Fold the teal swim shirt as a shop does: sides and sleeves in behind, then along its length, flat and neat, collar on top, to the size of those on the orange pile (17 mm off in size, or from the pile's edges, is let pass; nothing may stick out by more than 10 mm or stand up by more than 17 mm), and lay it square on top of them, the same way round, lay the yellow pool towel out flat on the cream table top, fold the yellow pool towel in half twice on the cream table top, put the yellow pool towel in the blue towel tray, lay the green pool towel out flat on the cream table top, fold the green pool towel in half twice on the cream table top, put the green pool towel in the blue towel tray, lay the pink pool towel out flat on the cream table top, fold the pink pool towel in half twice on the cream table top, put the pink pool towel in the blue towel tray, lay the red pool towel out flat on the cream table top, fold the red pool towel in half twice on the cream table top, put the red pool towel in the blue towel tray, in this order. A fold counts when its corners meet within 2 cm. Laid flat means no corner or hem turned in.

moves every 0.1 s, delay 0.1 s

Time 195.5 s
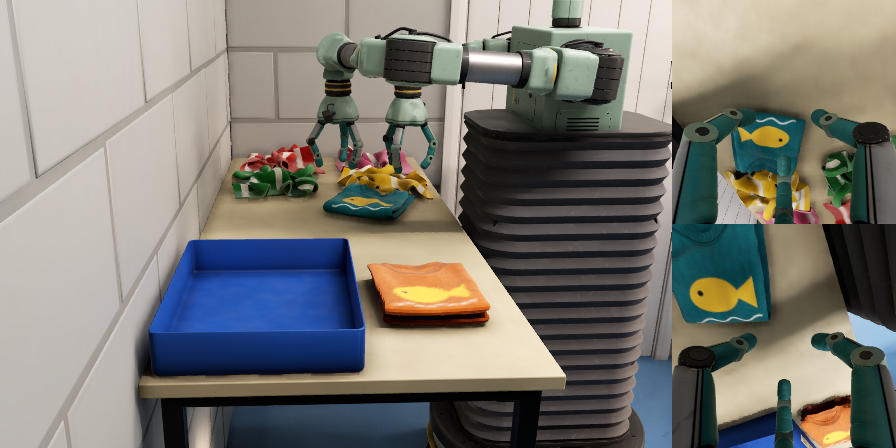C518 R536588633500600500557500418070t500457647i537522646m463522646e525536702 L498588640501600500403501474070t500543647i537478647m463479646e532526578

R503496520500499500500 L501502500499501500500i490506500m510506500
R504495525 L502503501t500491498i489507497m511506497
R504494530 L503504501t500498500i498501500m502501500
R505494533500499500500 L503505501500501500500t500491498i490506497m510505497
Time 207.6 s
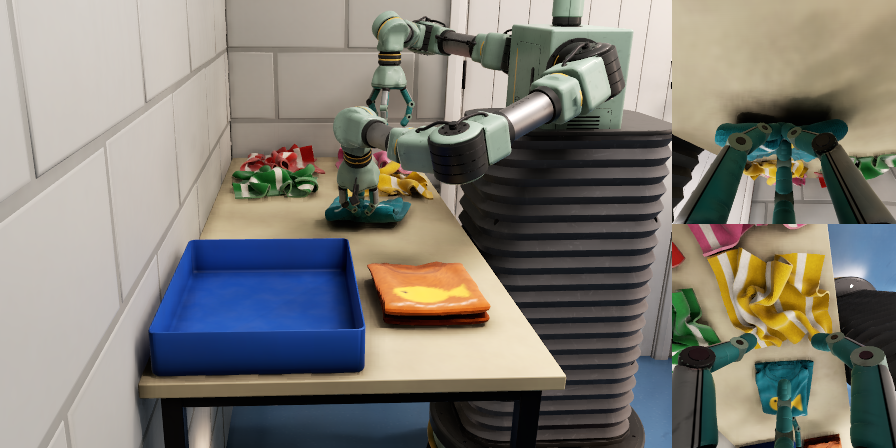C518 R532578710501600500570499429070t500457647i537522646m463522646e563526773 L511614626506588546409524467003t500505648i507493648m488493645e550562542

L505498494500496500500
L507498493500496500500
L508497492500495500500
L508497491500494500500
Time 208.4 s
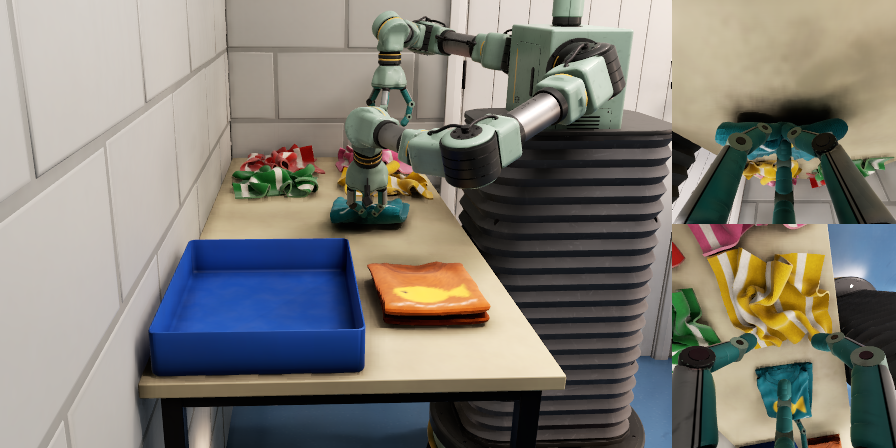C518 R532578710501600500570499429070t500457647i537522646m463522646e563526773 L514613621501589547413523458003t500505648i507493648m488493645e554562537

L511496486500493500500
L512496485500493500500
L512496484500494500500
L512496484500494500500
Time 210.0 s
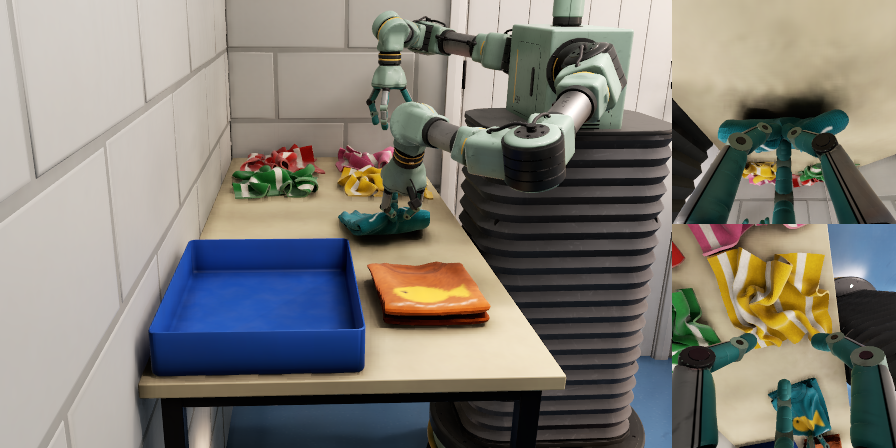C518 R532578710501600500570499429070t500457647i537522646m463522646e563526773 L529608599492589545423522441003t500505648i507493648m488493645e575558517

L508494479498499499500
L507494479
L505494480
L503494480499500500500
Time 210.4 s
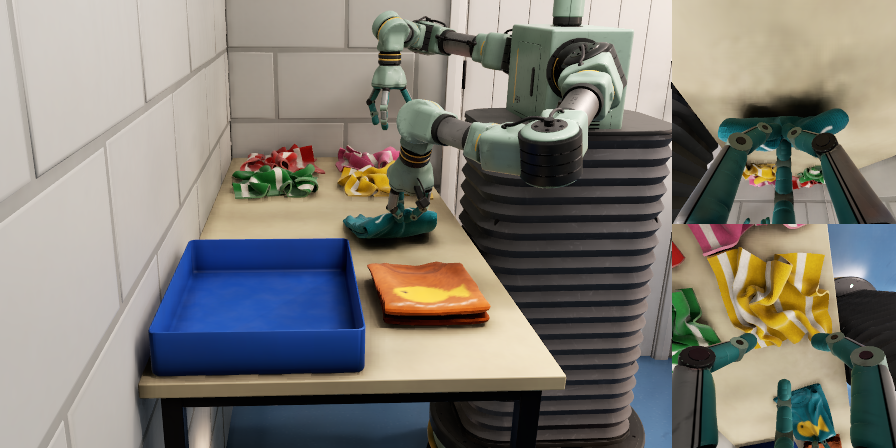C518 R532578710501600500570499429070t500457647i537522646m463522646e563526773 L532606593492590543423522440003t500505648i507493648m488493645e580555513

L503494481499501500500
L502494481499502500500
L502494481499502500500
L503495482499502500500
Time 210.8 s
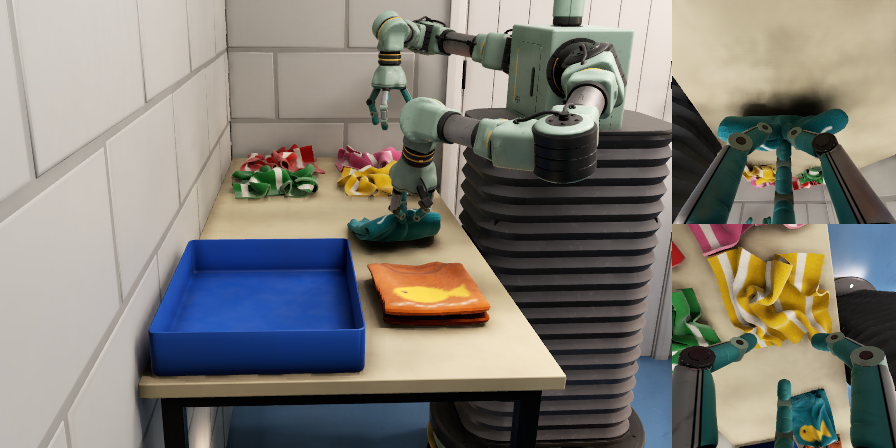C518 R532578710501600500570499429070t500457647i537522646m463522646e563526773 L532605587493590542423522440003t500505648i507493648m488493645e584552510

L503495483499502500500
L503495484499503500500
L502495485499503500500
L502496486499503500500
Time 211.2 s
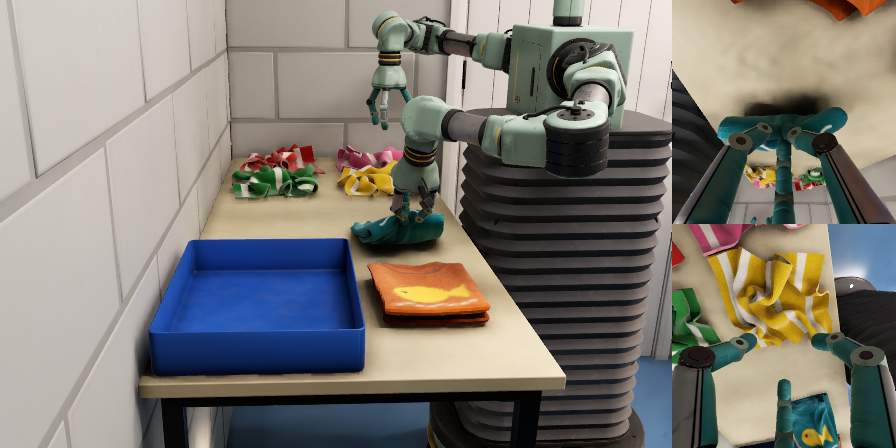C518 R532578710501600500570499429070t500457647i537522646m463522646e563526773 L533603581494591541421521442003t500505648i507493648m488493645e587550508

L502496487499503500500
L502496488
L502497490499502500500
L502497492499502500500
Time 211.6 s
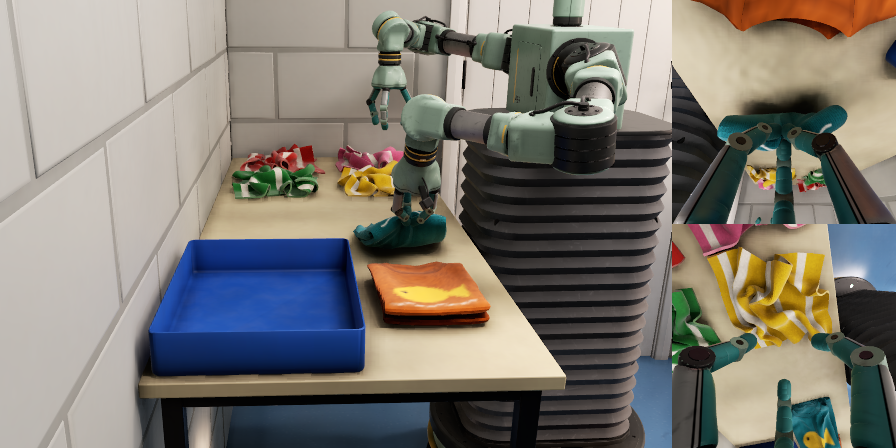C518 R532578710501600500570499429070t500457647i537522646m463522646e563526773 L533603577495591541419521444003t500505648i507493648m488493645e589549507

L501498495
L501498497
hold
hold
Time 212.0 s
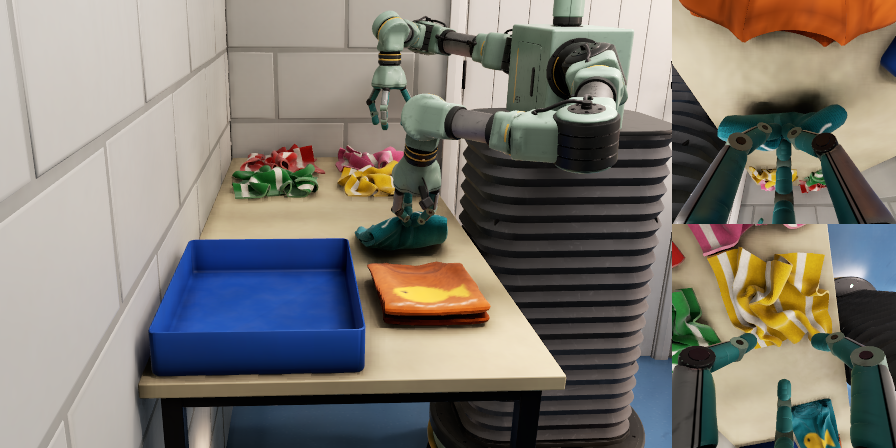C518 R532578710501600500570499429070t500457647i537522646m463522646e563526773 L533602575496591540419520445003t500505648i507493648m488493645e590548507

hold
R501499498t500496500i503502500m497501500 L501497500
R501499495500499500500t500490500i509505500m491505500 L501495499499500500500
R501499491 L500492498498500500500
R500499489500498500500 L500491498497501500500
R500500487 L500490497497501500500
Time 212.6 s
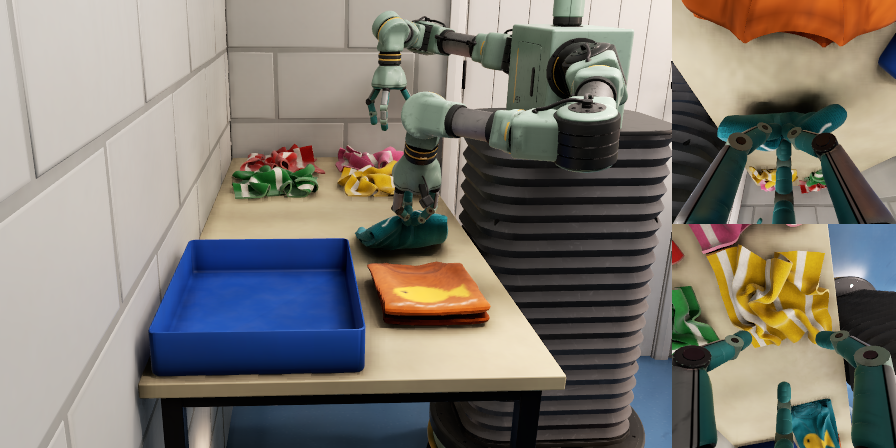C518 R532578709501600500571499429085t500449647i543525646m457525647e562526772 L533601575496592539419520445003t500505648i507493648m488493645e590547506

R500500485500498500500m499500500 L501490497497501500500
R500500483500498501500 L500489496497501500500
R500500482500497501500 L501489495496500499500
R500500480 L500488494496500499500
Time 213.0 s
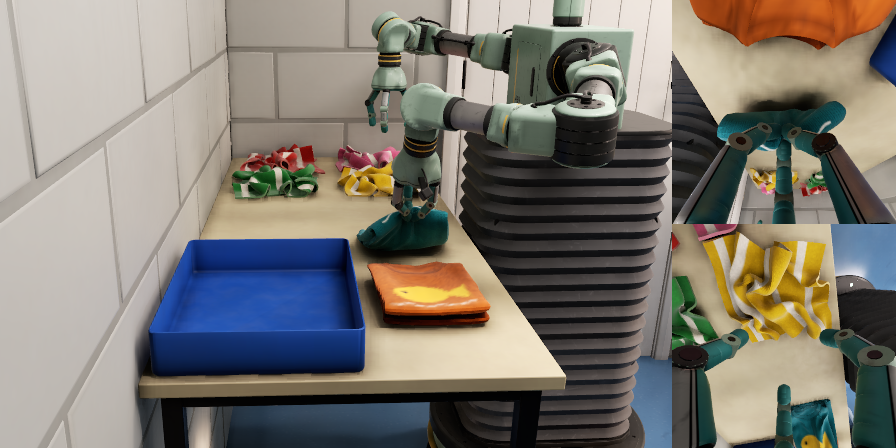C518 R532578704501600500572499431090t500447647i546527646m454526646e558527769 L533599573496593536418518446003t500505648i507493648m488493645e589546507

R501500479500497500500 L501488494496500499500
R501500477500497500500 L501489493497501500500
R501501475500497500500 L501490492497501500500
R501501473500497500500 L501492491
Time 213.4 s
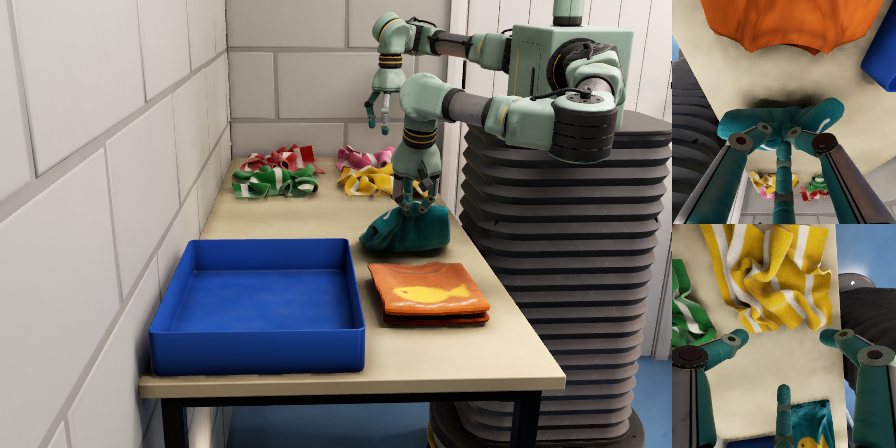C518 R531579698500600500574500433090t500447647i546527646m454526646e552527764 L533595571497594533418516445003t500505648i507493648m488493645e588544507

R501501471500497500500 L501493490
R502501469500497500500 L501495488
R502502467499496500500 L501496486
R502503464499496500500 L502497484
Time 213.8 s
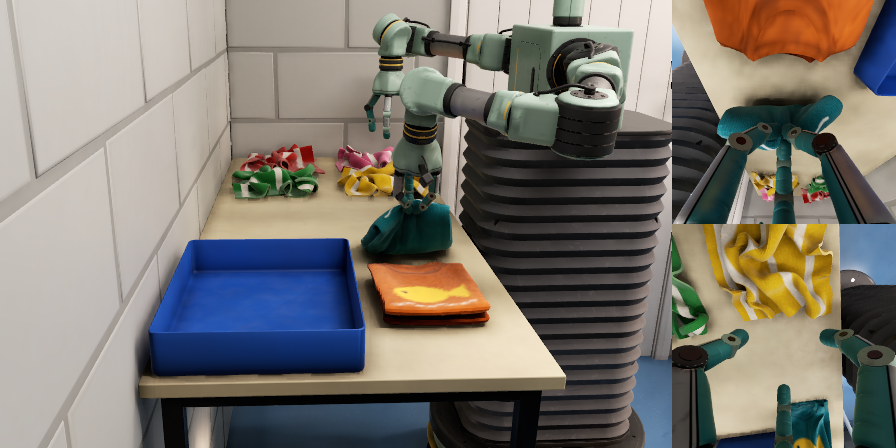C518 R531579689500600500576500436090t500447647i546527646m454526646e545527757 L533594568497595531418516445003t500505648i507493648m488493645e590543506

R502503462499496500500 L502497483
R503504460500496500500 L502497481
R503504459500496500500 L502497480
R504504457500496500500 L502497478
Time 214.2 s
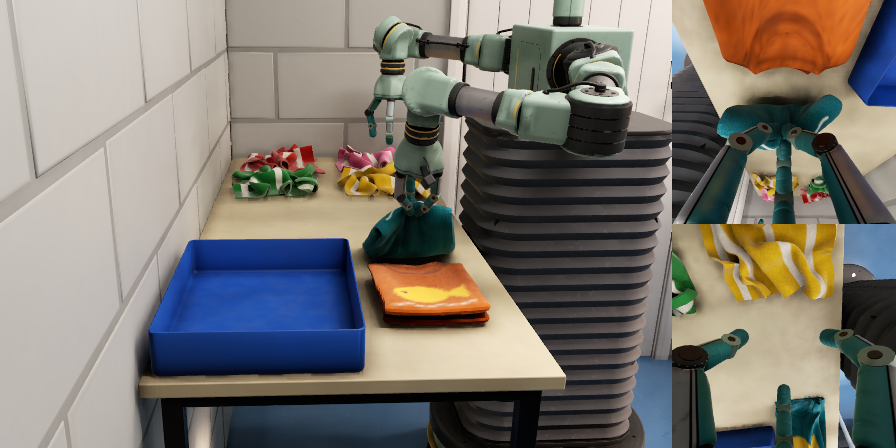C518 R531581677500600500579500439090t500447647i546527646m454526646e538528746 L533593562497595531418516445003t500505648i507493648m488493645e593541505

R504504456500496500500 L502497477
R504505455499496500500 L503497476
R503505455499496500500 L503497476
R503506456499496501500 L503498476
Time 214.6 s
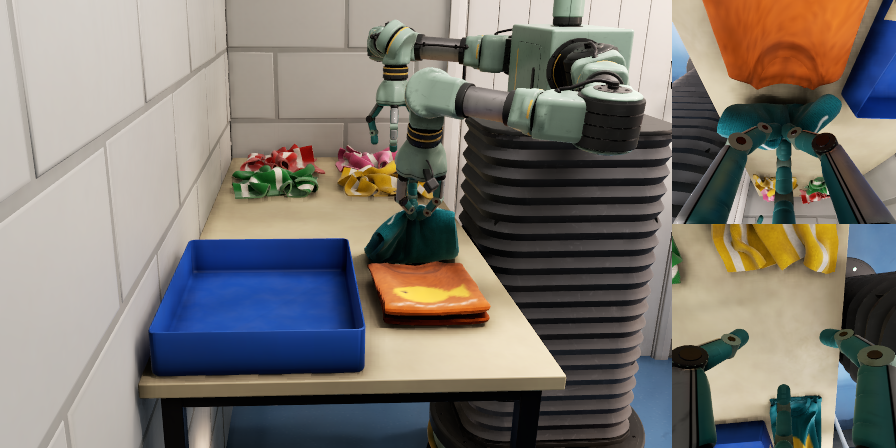C518 R532582663501600500582500443090t500447647i546527646m454526646e531529732 L533593555497595531418516445003t500505648i507493648m488493645e597540503

R503505456500496501500 L503498476
R504505458500496500500 L503498476
R503504459500497500500 L503498477
R503504461499497500500 L503498478
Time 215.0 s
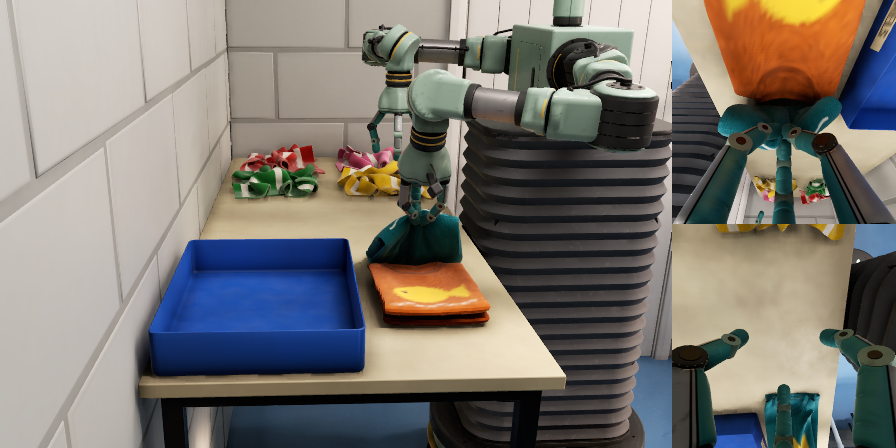C518 R533584648500600500584500446090t500447647i546527646m454526646e527530718 L534592547497595531418516445003t500505648i507493648m488493645e601539502

R503504463499497500500 L503499479
R503504465499497500500 L503500480
R502504466500497501500 L503500480
R502503467500497501500 L503501481501500500500
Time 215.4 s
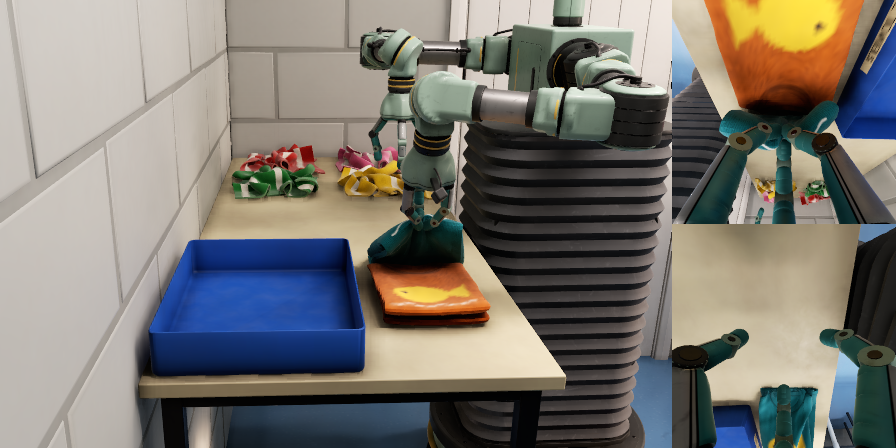C518 R533586636501600500586499449090t500447647i546527646m454526646e525531706 L534593540497595531418516445003t500505648i507493648m488493645e604538502

R502503468500497501500 L503502481
R502503469499497500500 L503503481502500501500
R502503470 L503503482502500501500
R502503472499498500500 L503504483502500501500
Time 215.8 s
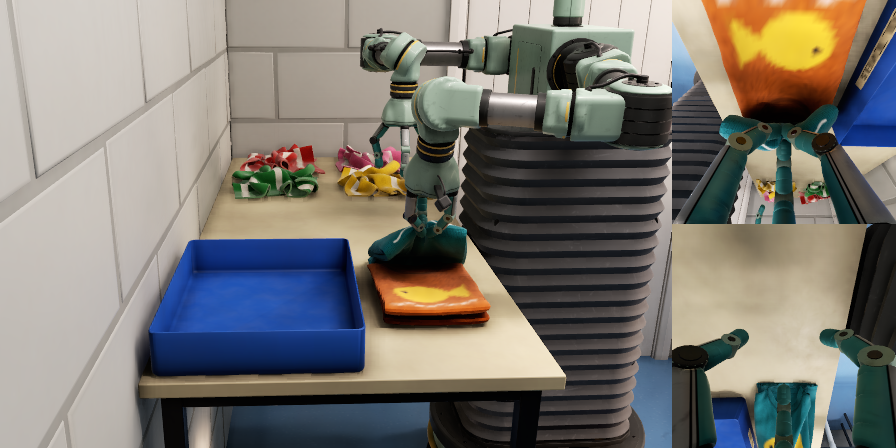C518 R533587625500600500588500452090t500447647i546527646m454526646e525532695 L535594533497595532418516446003t500505648i507493648m488493645e606538501

R502502474500498500500 L503504484502500500500
R502502475500498500500 L503504484502500500500
R502502476500498500500 L503504485502500500500
R502502478 L502504486503500501500
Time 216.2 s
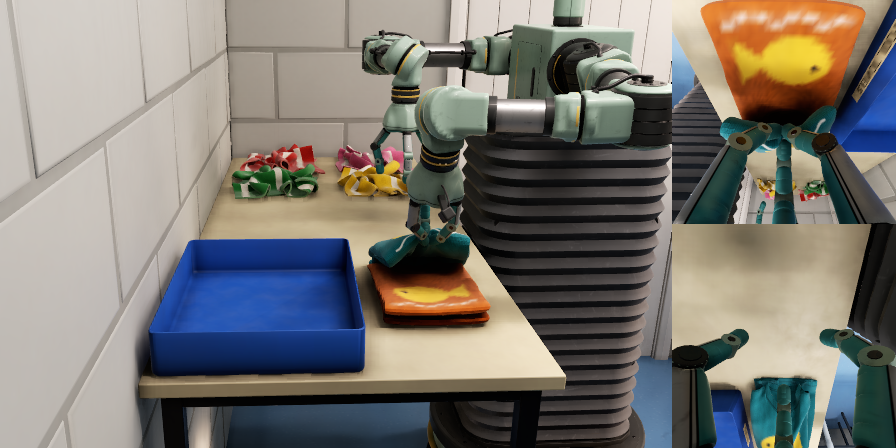C518 R533589616501600500589499454090t500447647i546527646m454526646e526532686 L536595528497594535418518446003t500505648i507493648m488493645e608538501

R502501480499498501500 L502504486
R501501482 L502504487502500501500
R502501483 L502504489502500500500
R501501485500499500500 L502504490502500500500
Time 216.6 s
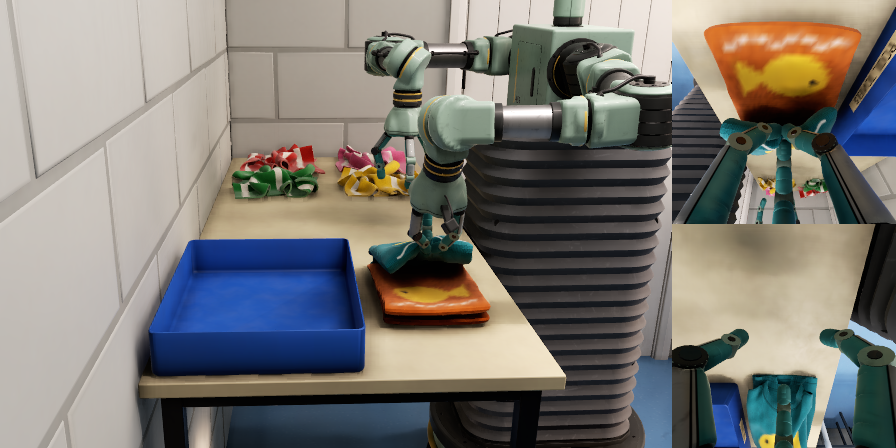C518 R534590609500600500590500456090t500447647i546527646m454526646e527532679 L536597523496593538417519447003t500505648i507493648m488493645e609538501

R502501486 L502503491
R501501489500499500500 L502502492502500500500
R501500490 L502501494
L502501496
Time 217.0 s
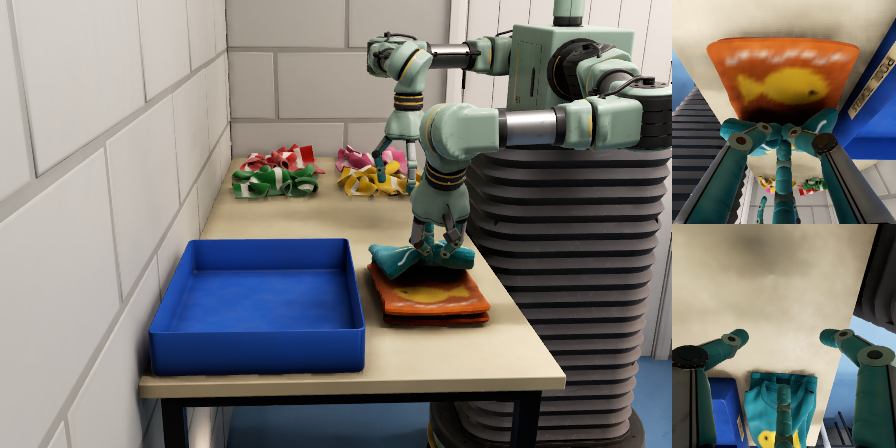C518 R534590604501600500590500457090t500447647i546527646m454526646e528532674 L536599520497592540417520447003t500505648i507493648m488493645e609538501

hold
L501499500
hold
hold
hold
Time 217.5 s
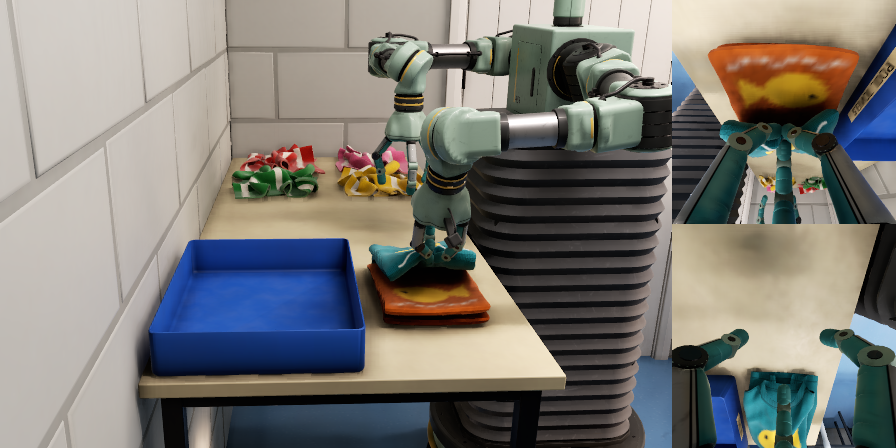C518 R534590602500600500590500457090t500447647i546527646m454526646e529532673 L536599518497591540417520447003t500505648i507493648m488493645e609538501

hold
R501499502 L501498502
R501499503
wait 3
L501498501
hold
hold
L500499500
L500499499
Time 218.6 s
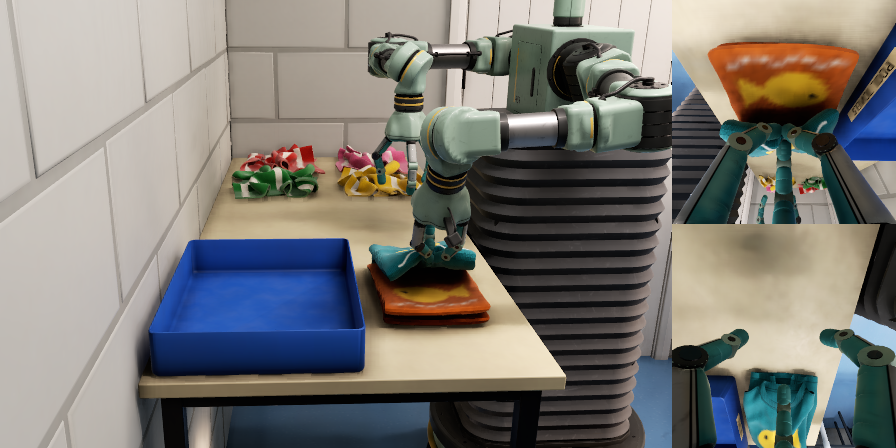C518 R534591603500600500590500457090t500447647i546527646m454526646e529532673 L536599519497591540417520447003t500505648i507493648m488493645e609538501

L499500497501501500500
L499501495
L499502494501501500500
L499502493501501500500
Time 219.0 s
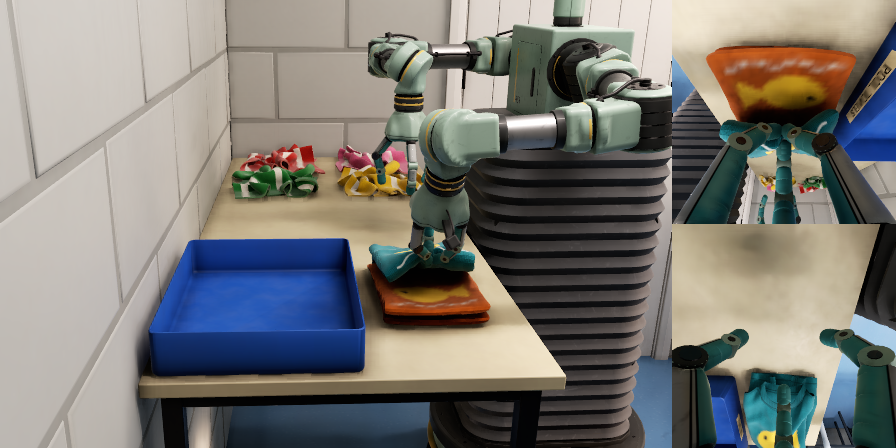C518 R534591603500600500590500457090t500447647i546527646m454526646e529532673 L536600517497591541417521448003t500505648i507493648m488493645e608539501

L499502493502501501500
L499503492502502501500
L499503492
L499503491502501500500
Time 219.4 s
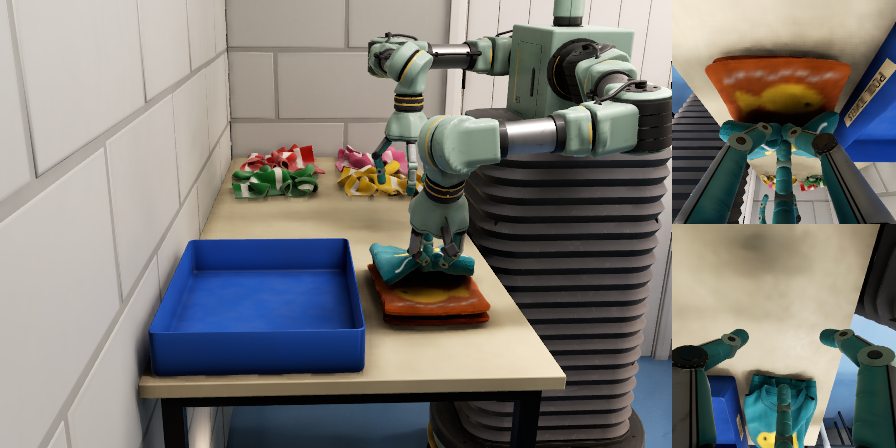C518 R534591603500600500590500457090t500447647i546527646m454526646e529532673 L535601515497590543416521450003t500505648i507493648m488493645e607539501

L500503491
L501503491502500500500
L502504491502500500500
L502503491502500501500
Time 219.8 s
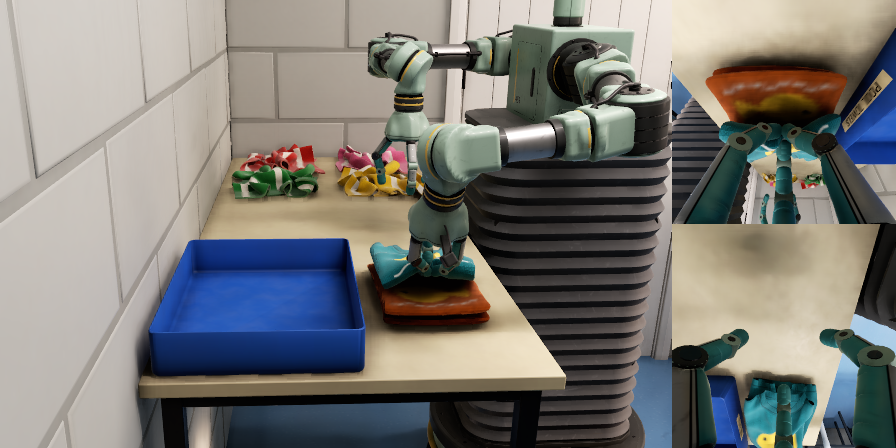C518 R534591603500600500590500457090t500447647i546527646m454526646e529532673 L535603512498589545416523451003t500505648i507493648m488493645e605540501

L502503491502500501500
L502503491502500501500
L503503492502500500500
L503503493502499500500
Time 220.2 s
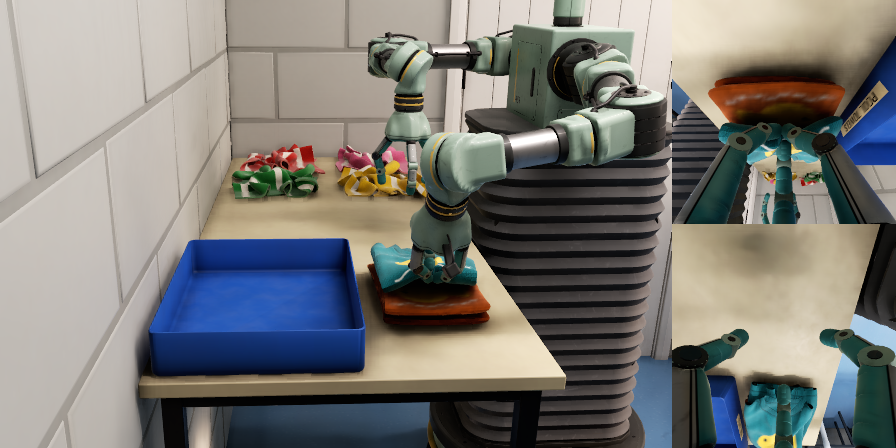C518 R534591603500600500590500457090t500447647i546527646m454526646e529532673 L535604508497588547416523451003t500505648i507493648m488493645e604541502

L504502493
L504502494501499500500
L504501495501499500500
L503501496
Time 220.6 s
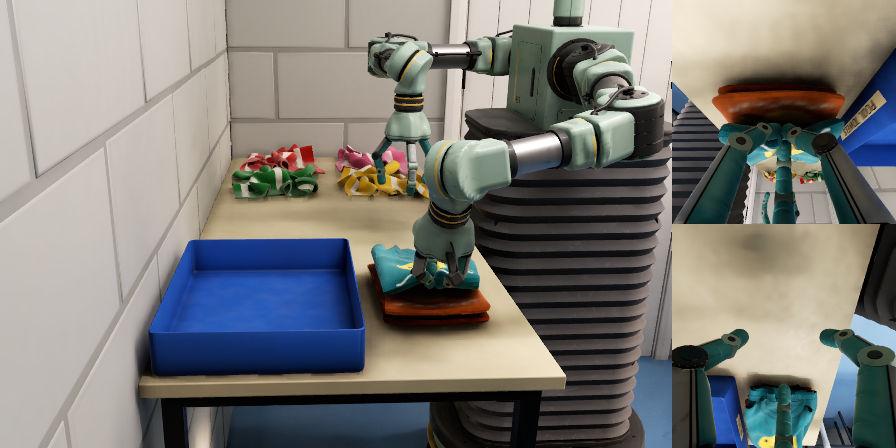C518 R534591603500600500590500457090t500447647i546527646m454526646e529532673 L536606506497587549416524451003t500505648i507493648m488493645e603542502

hold
hold
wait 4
L500495502500498500500
L499493503499497499500
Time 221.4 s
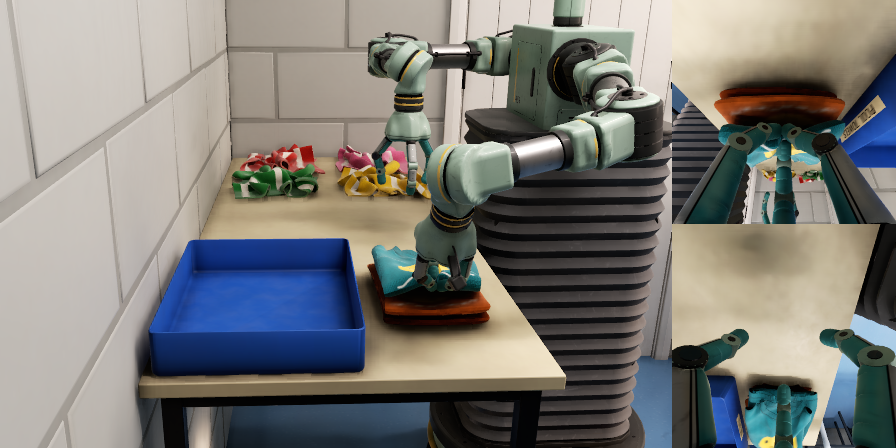C518 R534591603500600500590500457090t500447647i546527646m454526646e529532673 L536606505497587549417525451003t500505648i507493648m488493645e603542502

L498490503499495499500
L497489504498494499500
L497488503497493499500
L497488504497493499500
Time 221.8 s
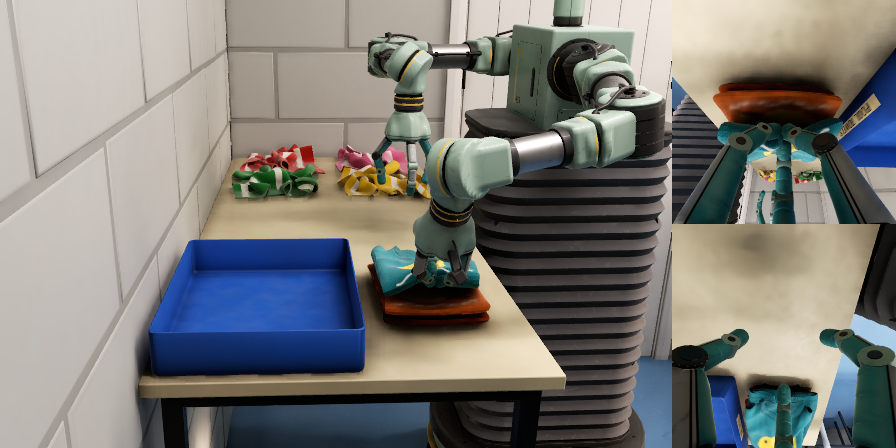C518 R534591603500600500590500457090t500447647i546527646m454526646e529532673 L535604505495587548419525447003t500505648i507493648m488493645e604541502

L496488504497492498500
L496488504498492498500
L497488503498492498500
L497489503498492498500
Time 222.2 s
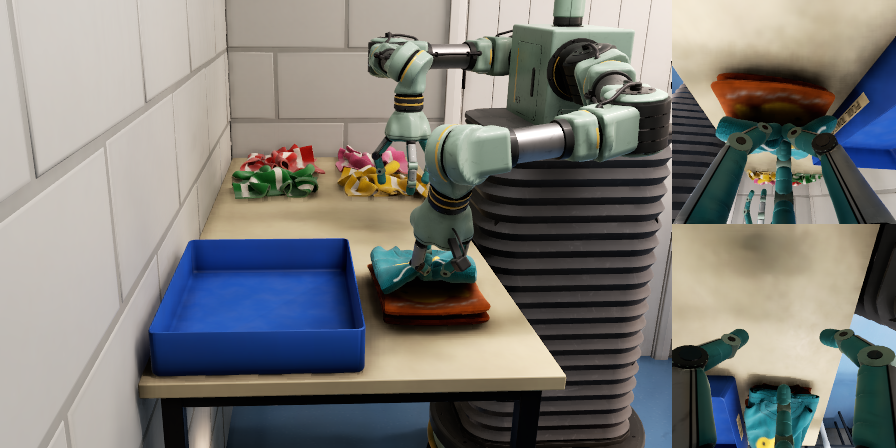C518 R534591603500600500590500457090t500447647i546527646m454526646e529532673 L534601506493589545424525440003t500505648i507493648m488493645e605540501

L498490503498493498500
L498491502498493499500
L499493502498494499500
L499494501
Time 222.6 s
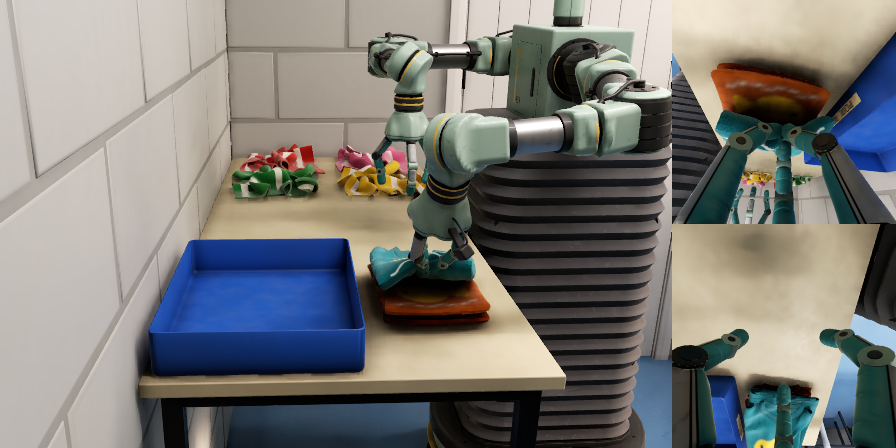C518 R534591603500600500590500457090t500447647i546527646m454526646e529532673 L533598507492590543430525433003t500505648i507493648m489493645e606539501

L500497501
L501499500500499500500
L503502499501500500500
L504505498502500500500
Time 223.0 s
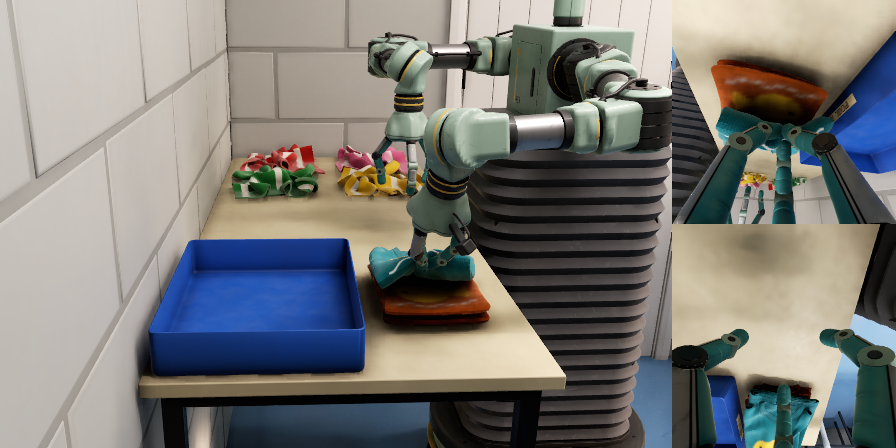C518 R534591603500600500590500457090t500447647i546527646m454526646e529532673 L532597506491591541433525430003t500505648i507493648m489493645e606539501

L506507496502501500500
L506509496503501501500
L507510496503502501500
L507510496503502501500
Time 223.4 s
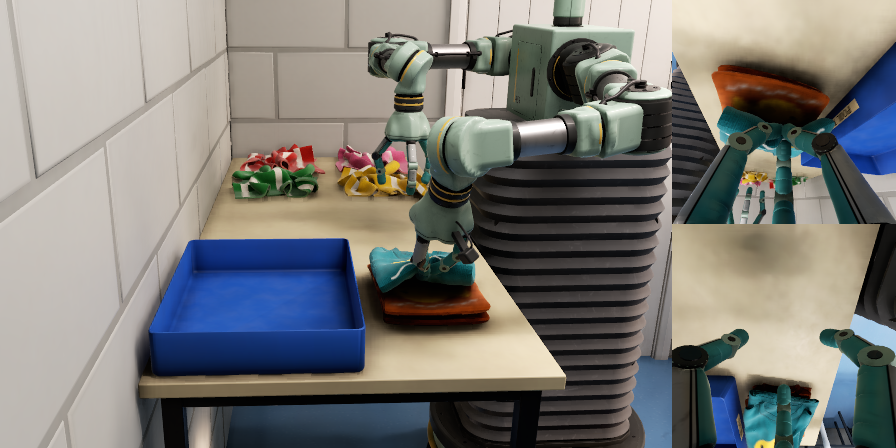C518 R534591603500600500590500457090t500447647i546527646m454526646e529532673 L533600505491590543432526432003t500505648i507493648m489493645e606540501

L506509497502503501500
L505508497502503501500
L505507498502503501500
L505506499502503501500
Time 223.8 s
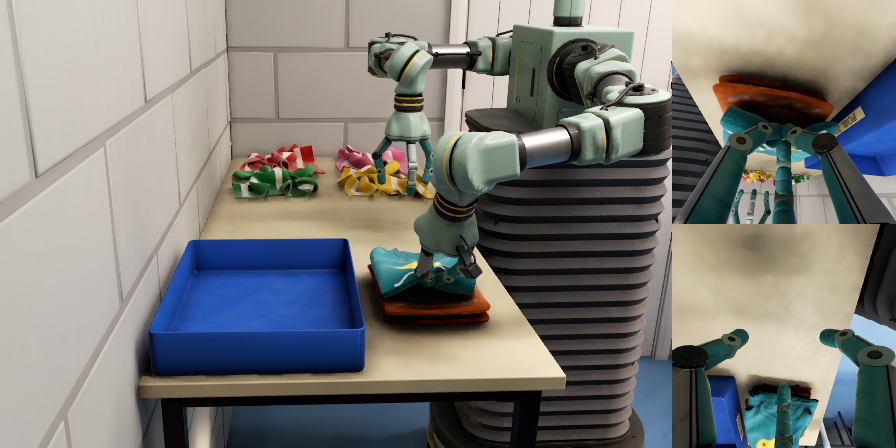C518 R534591603500600500590500457090t500447647i546527646m454526646e529532673 L535603504491588546430527434003t500505648i507493648m489493645e606541501

L505505499501504501500
L504505500501505501500
L504504500
L503504500501504501500
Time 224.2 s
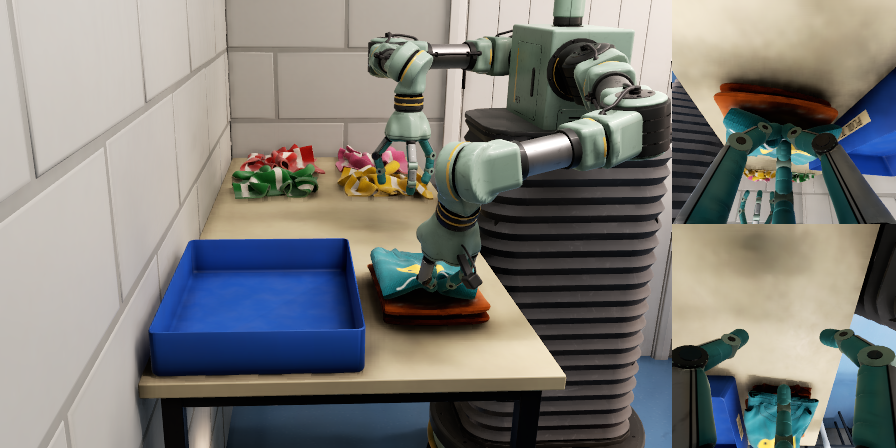C518 R534591603500600500590500457090t500447647i546527646m454526646e529532673 L536606503492587548427528438003t500505648i507493648m488493645e605542501

L503503501
L503502501500503501500
L502500501500502500500
L502499501
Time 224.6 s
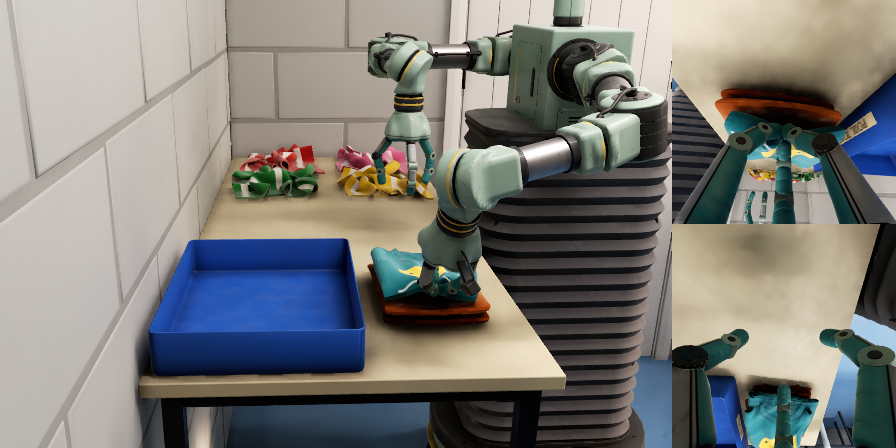C518 R534591603500600500590500457090t500447647i546527646m454526646e529532673 L537607503493587549424528441003t500505648i507493648m488493645e605542502

L501498501500501500500
hold
hold
hold
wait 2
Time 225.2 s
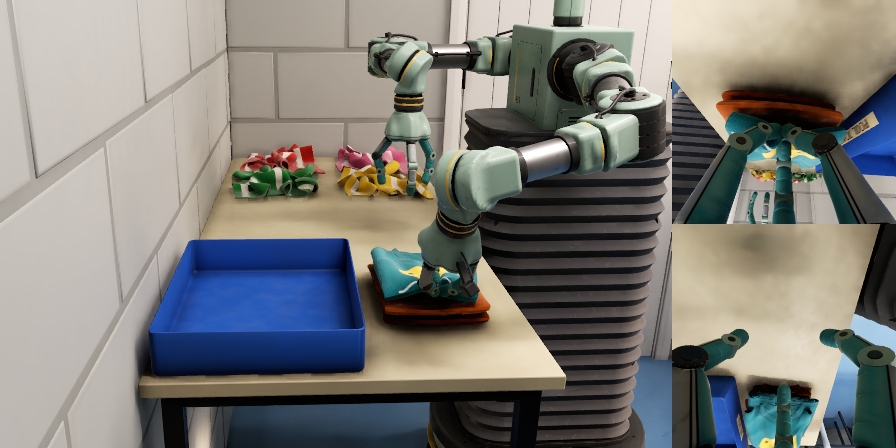C518 R534591603500600500590500457090t500447647i546527646m454526646e529532673 L537607503494587549423528442003t500505648i507493648m489493645e604542502

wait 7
L504500502500504502500
L506502502500508504500
L507503502499511505500
L507503502499511505500
L506501502499508504500
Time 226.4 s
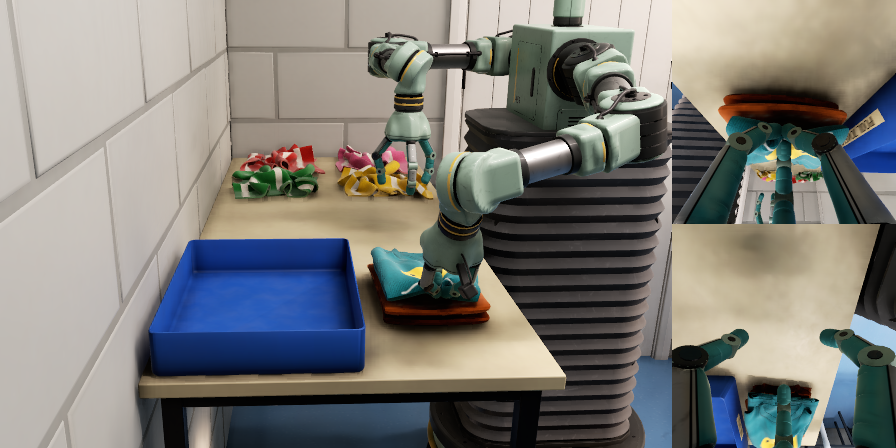C518 R534591603500600500590500457090t500447647i546527646m454526646e529532673 L538608503495587550419526447003t500505648i507493648m488493645e605542502

L504500502500505502500
hold
hold
hold
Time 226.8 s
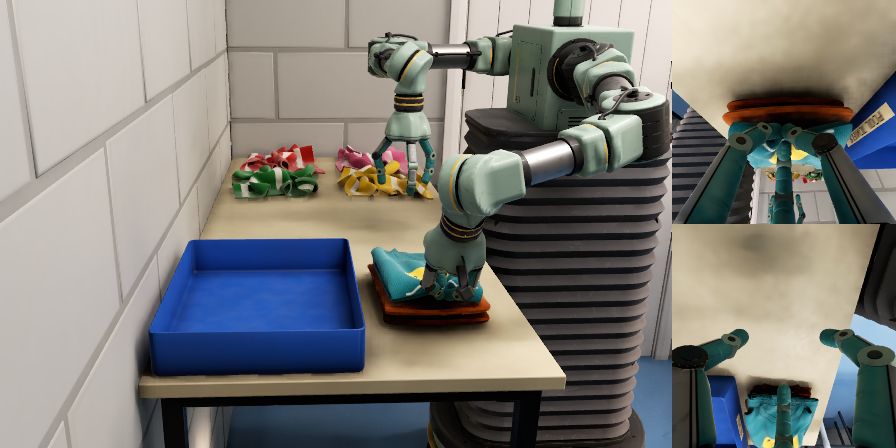C518 R534591603500600500590500457090t500447647i546527646m454526646e529532673 L539609503496587550415523453003t500505648i507493648m488493645e605542502

hold
Lt500487491i482513486m514508491
L501498501t500509499i502501496m497498499
Lt500533500i526488499m477487502
Lt500537500i534482499m470482502
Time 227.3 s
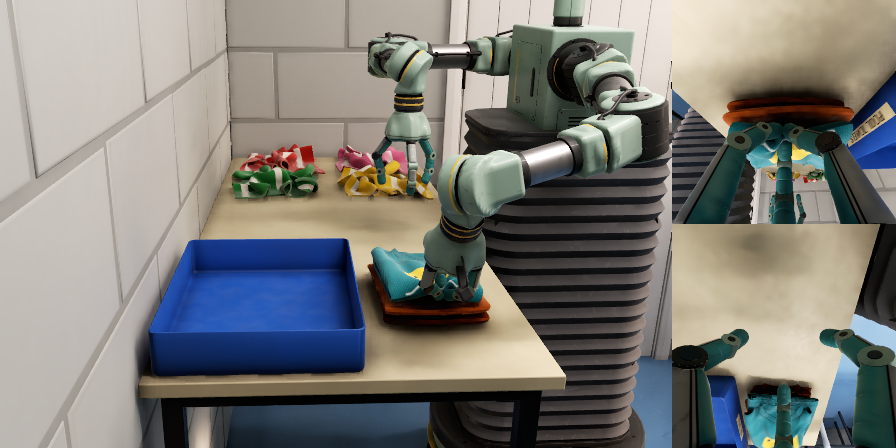C518 R534591603500600500590500457090t500447647i546527646m454526646e529532673 L539609503496587550415523453006t500509647i508494646m487494644e605542502

Lt500531500i533482501m471483502
Lt500518499i518489500m485491500
Li507496499
hold
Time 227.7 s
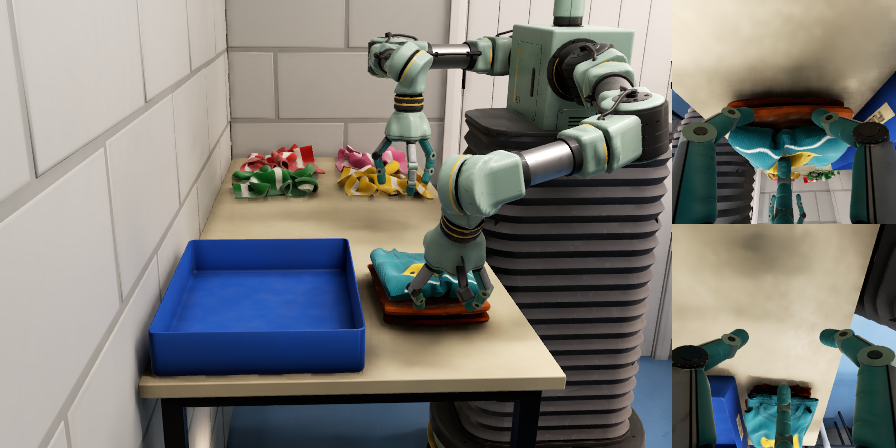C518 R534591603500600500590500457090t500447647i546527646m454526646e529532673 L539609503496587550415523453078t500546647i541476647m459477647e605542502

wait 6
L502498501
hold
L501497500
L501497500
L501497500
L501497500
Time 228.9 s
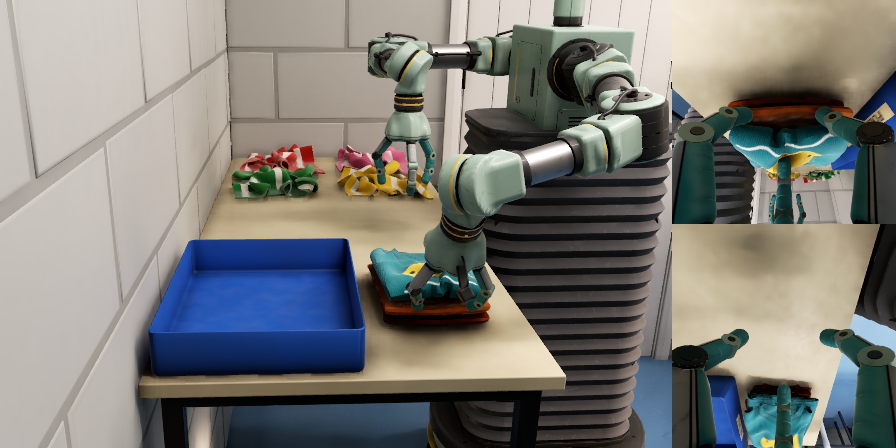C518 R534591603500600500590500457090t500447647i546527646m454526646e529532673 L539609503496587550415523453080t500548647i542476646m458476647e605542502

L501497500
L501496499
L502496499
L502496498
